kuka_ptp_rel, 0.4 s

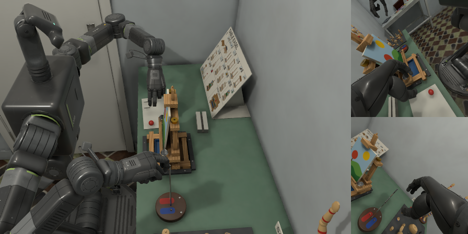R joints 145 104 -114 136 -90 57 -167, 371 -313 311, 38 18 -91, 82 38 42, 46, tips 15 16 124, 24 77 125, 6 77 125, -10 40 66, -21 39 59. L joints 90 62 -82 119 113 -65 -32, 355 156 184, -6 0 -100, -6 100 1, 42, tips 15 -19 124, 24 -75 126, 6 -76 125, -10 -40 66, -21 -39 60. Torso joints 277. Base. Camera 409 -800 1021, 3 71 -71, 100 -5 0

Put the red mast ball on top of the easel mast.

R: PTP_REL {A1 0.05, A2 0.00, A3 0.04, A4 0.00, A5 0.04, A6 0.05, A7 0.01}
R: GRIP(45.7)
L: PTP_REL {A1 -11.62, A2 3.68, A3 -4.07, A4 1.49, A5 -9.81, A6 10.86, A7 -6.37}
L: GRIP(42.0)
